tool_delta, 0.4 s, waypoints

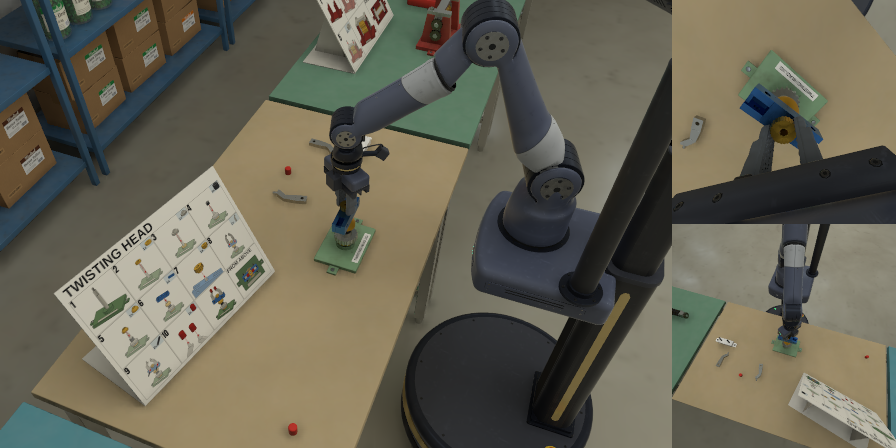R 26 1006 1009, 0 100 0, 58 0 -81, 27. Base. Camera 1152, 0 73 69, 100 0 0

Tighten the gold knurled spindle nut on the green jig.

R503500500499501609473 B500500500
